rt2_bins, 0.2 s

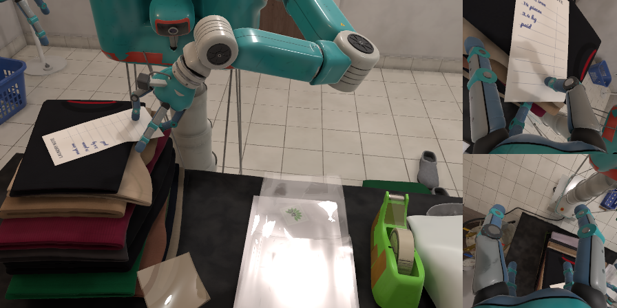R 354 -244 1138, -22 -13 -97, 35 91 -20, 126, tips 0 -73 123, 72 0 123, 0 73 123, -73 0 123. L 464 46 1007, 9 -65 -76, 11 -75 65, 23, tips 0 19 123, 94 0 110, 0 -18 123, -96 0 109. Camera 1101 315 1462, -77 -12 -62, -16 99 0

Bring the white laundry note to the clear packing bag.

0 128 128 128 128 128 128 0 128 128 128 128 128 128 128 128 128 128 128 128 128 128 128 128 128 128 226 128 125 128 128 128 128 128 130 128 128 128 128
